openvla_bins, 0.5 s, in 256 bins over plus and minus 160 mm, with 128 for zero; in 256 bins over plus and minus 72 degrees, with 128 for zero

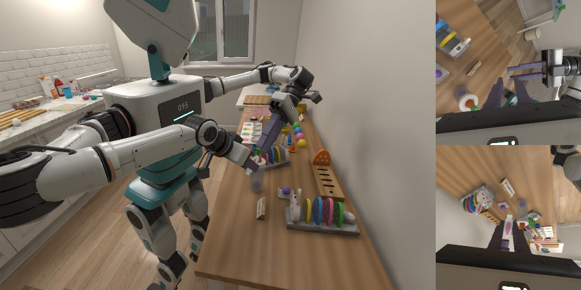R 104 64 641, 55 38 74, -67 -34 66, 23. L 146 5 652, -50 87 -6, -55 -37 -75, 30. Base. Camera 591, -4 -88 -48

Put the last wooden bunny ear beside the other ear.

128 128 128 128 128 128 1 119 143 127 127 128 128 59 128 128 128
